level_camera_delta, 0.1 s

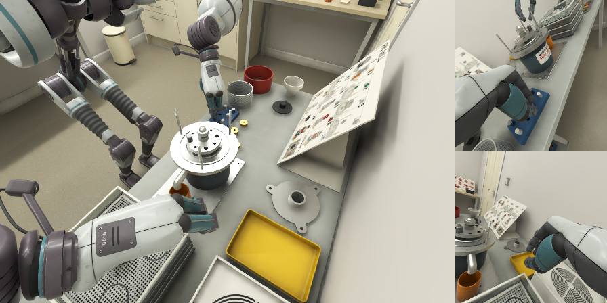R -62 360 135, 36 88 32, 89 -43 16, 15, tips 21 40 153, 30 76 154, 6 75 154. L -49 491 581, 3 100 -9, -34 9 94, 0, tips 21 -42 153, 24 -71 154, 9 -54 81. Base. Camera 540, 0 77 63, 100 -1 0

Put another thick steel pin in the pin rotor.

R500500500t500500500i500500500m500500500 L501477495t502487496i502511496m500499499 B500500500
